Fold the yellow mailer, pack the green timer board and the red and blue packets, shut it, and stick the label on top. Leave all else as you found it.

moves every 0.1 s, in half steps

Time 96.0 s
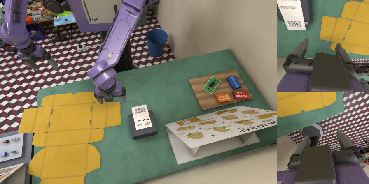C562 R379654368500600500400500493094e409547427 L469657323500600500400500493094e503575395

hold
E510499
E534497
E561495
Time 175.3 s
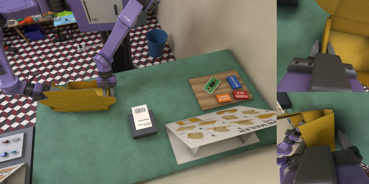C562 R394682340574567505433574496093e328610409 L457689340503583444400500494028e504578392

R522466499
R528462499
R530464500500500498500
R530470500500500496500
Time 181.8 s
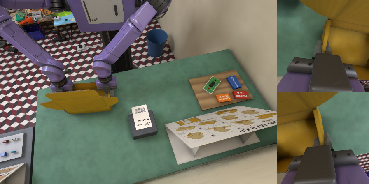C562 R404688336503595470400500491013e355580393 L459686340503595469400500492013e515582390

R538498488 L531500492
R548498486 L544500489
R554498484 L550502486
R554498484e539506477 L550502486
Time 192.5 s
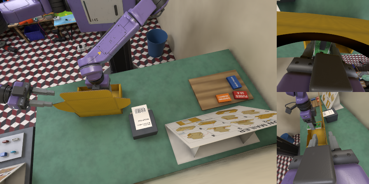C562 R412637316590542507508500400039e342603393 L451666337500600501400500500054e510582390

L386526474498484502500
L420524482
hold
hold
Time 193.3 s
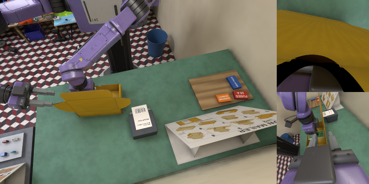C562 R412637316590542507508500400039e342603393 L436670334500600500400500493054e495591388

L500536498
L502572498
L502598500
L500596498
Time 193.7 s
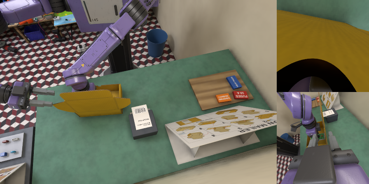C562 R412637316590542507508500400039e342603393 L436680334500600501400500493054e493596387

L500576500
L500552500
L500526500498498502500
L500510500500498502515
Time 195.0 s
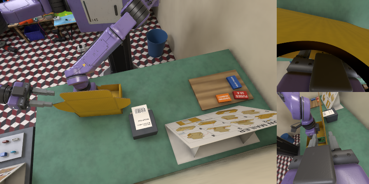C562 R412637316590542507508500400039e342603393 L436680335500600500400500492069e495594387

L539406529500496500500e550422518
L565434526
L594464523502496500500
L614484522
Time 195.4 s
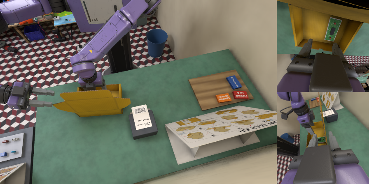C562 R412637316590542507508500400039e342603393 L449666340499600499400499490069e506581391

L627496519502496498500e600464520
L631500520
L631502520502496498500
L631504520
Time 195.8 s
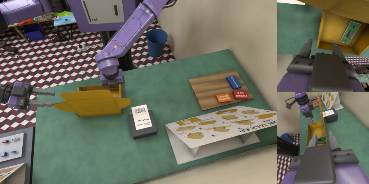C562 R412637316590542507508500400039e342603393 L472666343500600499401500488069e524574395

L631504520e598488536
L631502518502498500500e598496540
L633502518502496500500e595500546
L633502520e590502551
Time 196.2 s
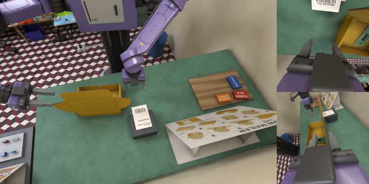C562 R412637316590542507508500400039e342603393 L495666346499600500401499487069e542573402

L631502520500496498500e586506553
L629502520e582512556
L629504520500496498500e578516558
L631502520e573520561
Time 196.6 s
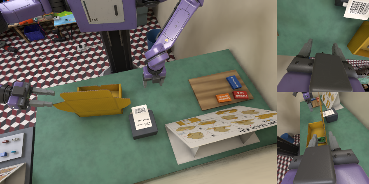C562 R412637316590542507508500400039e342603393 L518666350499600499401499484069e557575413

L631502520502496498500e569524563
L631502518
L631504518
L631504518500498498500e555534561
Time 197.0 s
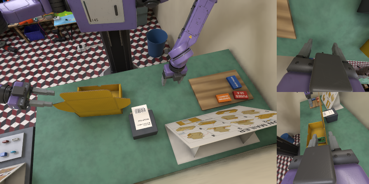C562 R412637316590542507508500400039e342603393 L541667353499600500401499483069e569579424

L631504520500496500500e551538561
L631502520e546542556
L633502520500496498500e538542553
L631502518e531540544
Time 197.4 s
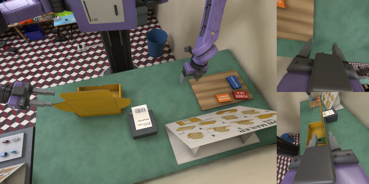C562 R412637316590542507508500400039e342603393 L565667356499600499402499481069e577587435

L631504518502496498500e526540537
L631504518
L631504520502496498500
L631502520500496498500
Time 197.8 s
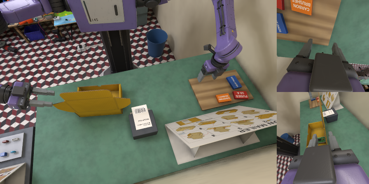C562 R412637316590542507508500400039e342603393 L588667359499600500402499479069e581593440

L631502520e509526507
L631502518500496498500e506524497
L631504520
L631504520500496498500
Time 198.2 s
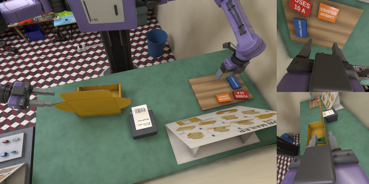C562 R412637316590542507508500400039e342603393 L611668362499600500403499477069e583597440

L629506520
L621512517500498498500
L593534511500498498500
L564552508500496498500
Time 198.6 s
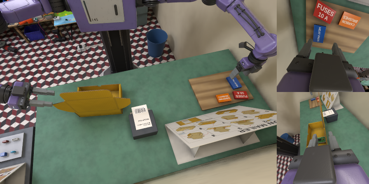C562 R412637316590542507508500400039e342603393 L629670365499600500403499475069e581600432

L536548504
L520530502
hold
hold
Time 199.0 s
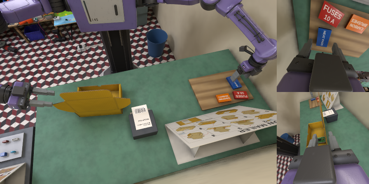C562 R412637316590542507508500400039e342603393 L633677366499600500403500474069e580603427

hold
hold
L498532500
L498562500498502500500
L498572502
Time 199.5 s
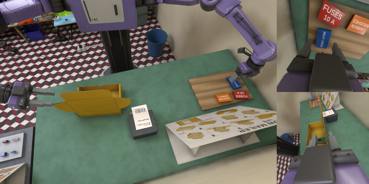C562 R412637316590542507508500400039e342603393 L633682365500600500403500474069e580605426

L500556500
L500532500
L500514500500500500495
hold
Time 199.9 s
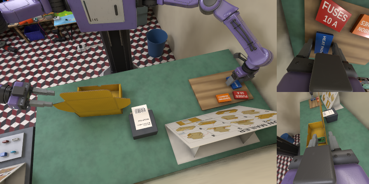C562 R412637316590542507508500400039e342603393 L633689365500600500403500475069e580608425

L500502500500500498495
hold
L500500502500500500495
hold
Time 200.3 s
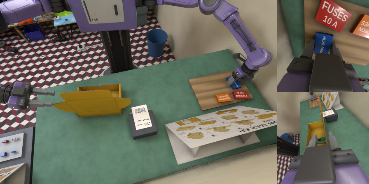C562 R412637316590542507508500400039e342603393 L633690365500600500403500475055e580608425

L500498500500500500495
L500500500
L500500500500500500495
hold
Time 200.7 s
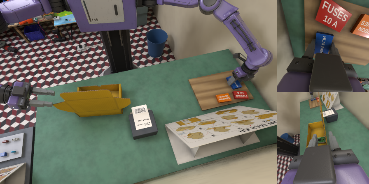C562 R412637316590542507508500400039e342603393 L633689365500600500403500475049e580608425

hold
L490458499
L480416500500500500495e511460542
L460390497500502500500e513452558
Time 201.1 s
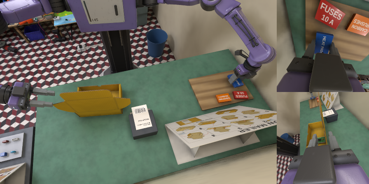C562 R412637316590542507508500400039e342603393 L631681365500600499403500475048e580604428

L442394497
L421416490502504500500
L405444486502504500500
L389470483e506486537
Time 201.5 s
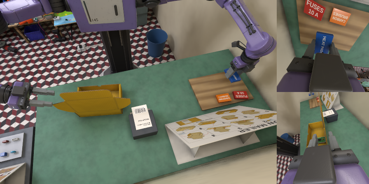C562 R412637316590542507508500400039e342603393 L617667363501600500403501477048e582598438

L379488481500504502500
L373496481500504502500
L371498480500504502500
L370498478500504502500
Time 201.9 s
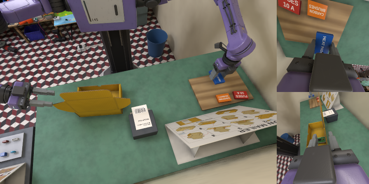C562 R412637316590542507508500400039e342603393 L595666360501600500402501479048e582595441

L370500478502504502500e486470482
L370500478500504502500e483470474
L370500478500504502500e480468467
L370500478500504502500e475464461
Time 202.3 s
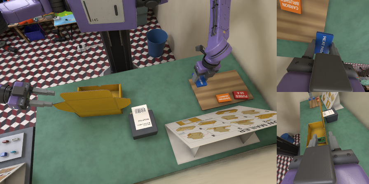C562 R412637316590542507508500400039e342603393 L572666356501600500402501481048e579589437

L369500480500504502500e469462454
L369500480500504500500e464462449
L370500478500504500500e458462447
L370500478500504502500e453466442
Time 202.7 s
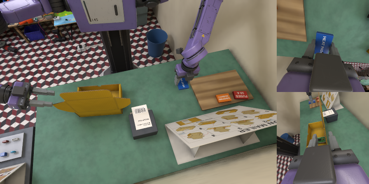C562 R412637316590542507508500400039e342603393 L549666352501600500401501483048e573582428

L370500478500504502500e447468439
L370500478500504502500e443472439
L370500478500504502500e437474438
L367500480500504502500e433478437
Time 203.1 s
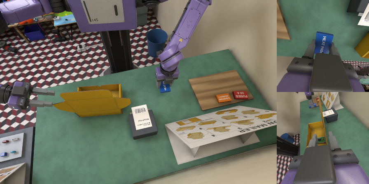C562 R412637316590542507508500400039e342603393 L526666348501600500401501486048e562577417

L367500480500504502500e429482439
L367500480500504502500e425488440
L370500478500504502500e420492444
L370500478498504502500e418498446
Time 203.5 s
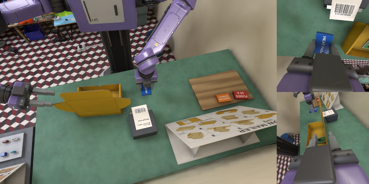C562 R412637316590542507508500400039e342603393 L506666344501600500401501488048e549574406

L370500478498504502500
L369500480500504502500
L369500480500504502500
L368500478500504502500e406518458
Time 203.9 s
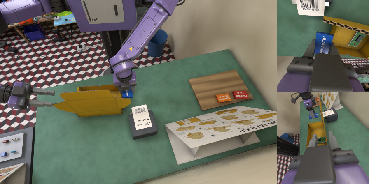C562 R412637316590542507508500400039e342603393 L481666340501600500400501490048e533574397

L370504478e406528460
L374516477500504502500e406538462
L386528476e407546467
L420526482498504502500e436536478
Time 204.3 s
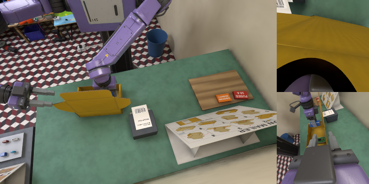C562 R412637316590542507508500400039e342603393 L461668336500600501400501492048e516580391

hold
hold
hold
L500500502
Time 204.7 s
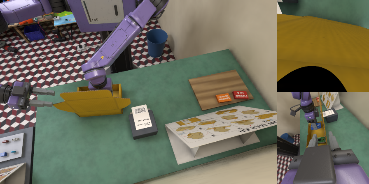C562 R412637316590542507508500400039e342603393 L457670335500600499400500493048e512583389

L498506500
L498538500
L500574500
L502596500
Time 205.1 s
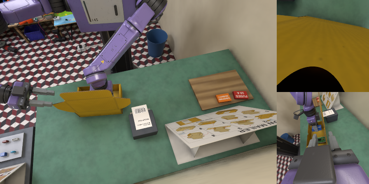C562 R412637316590542507508500400039e342603393 L456676335500600500400500493048e511585388

L502598500500500500500e486550480
L500576500e490542485
L500552502e495532489
L500526502
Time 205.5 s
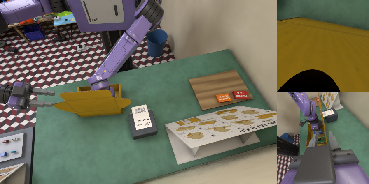C562 R412637316590542507508500400039e342603393 L456691335500600500400500493048e509593385

L500510502500500500515
L500502500
hold
hold
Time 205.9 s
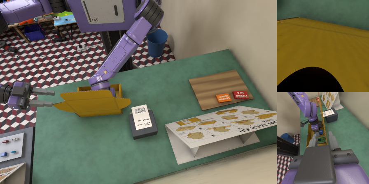C562 R412637316590542507508500400039e342603393 L456692335500600500400500493063e508594385

hold
hold
L502454504498496500500
L503408510498492498500
L508378519497484496500e518414534
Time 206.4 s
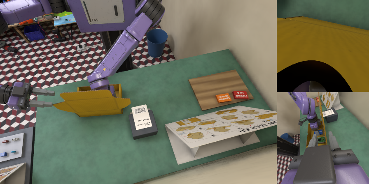C562 R412637316590542507508500400039e342603393 L456688335500600500400500492063e509589387

L517382528497478496500e521414539
L543406527495474493500e533422542
L572436523495472493500
L601466516497472494500
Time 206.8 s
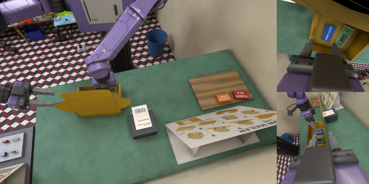C562 R411637316590542507508500400039e342603393 L463667340504600496403503477063e515575394

L620484510497472494500
L632496510497472494500e568468534
L634500510495472493500e568474534
L636502510495472493500e566478536
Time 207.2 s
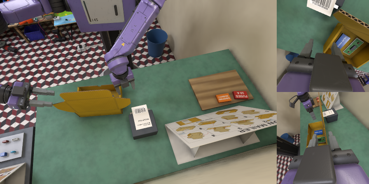C562 R412637316590542507508500400039e342603393 L485666342508599494408505460063e527568401

L636500508495472493500e560480538
L636500508495472491500e556484539
L634500508495472491500e552488537
L634502506495472491500e550492536
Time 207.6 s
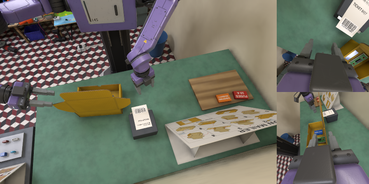C562 R412637316590542507508500400039e342603393 L509666343513599492417507445063e537565408

L634500504495472493500e548496534
L634502504495472493500e547498532
L635500502495472493500e543502529
L635502502495474491500e539504527
